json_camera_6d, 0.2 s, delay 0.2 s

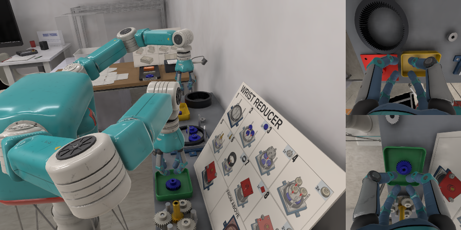R -4 146 711, 8 89 44, 78 22 -58, 27, tips 0 -24 122, 16 0 120, 0 16 120, -16 0 121. L 57 -127 1179, 7 90 43, 77 22 -60, 31, tips 0 22 123, 22 0 123, 0 -22 123, -22 0 123. Base. Camera 510, -8 -90 -43
{"right": {"position": [-0.004, 0.146, 0.711], "rotation": [0.615, -0.390, 0.685, 0.785, 0.220, -0.580], "gripper": 0.027, "thumb": [0.000, -0.024, 0.122], "index": [0.016, 0.000, 0.120], "middle": [0.000, 0.016, 0.120], "ring": [-0.016, 0.000, 0.121]}, "left": {"position": [0.057, -0.127, 1.179], "rotation": [0.634, -0.375, 0.677, 0.770, 0.224, -0.597], "gripper": 0.031, "thumb": [0.000, 0.022, 0.123], "index": [0.022, 0.000, 0.123], "middle": [0.000, -0.022, 0.123], "ring": [-0.022, 0.000, 0.123]}, "base": [0.000, 0.000, 0.000]}

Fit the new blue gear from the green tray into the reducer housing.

{"right": {"position": [-0.004, 0.146, 0.720], "rotation": [0.629, -0.385, 0.675, 0.774, 0.227, -0.591], "gripper": 0.030, "thumb": [0.000, -0.022, 0.124], "index": [0.022, 0.000, 0.123], "middle": [0.000, 0.022, 0.123], "ring": [-0.022, 0.000, 0.124]}, "left": {"position": [0.057, -0.127, 1.178], "rotation": [0.633, -0.377, 0.676, 0.771, 0.224, -0.597], "gripper": 0.031, "thumb": [0.000, 0.022, 0.123], "index": [0.022, 0.000, 0.123], "middle": [0.000, -0.022, 0.123], "ring": [-0.022, 0.000, 0.123]}, "base": [0.000, 0.000, 0.000]}
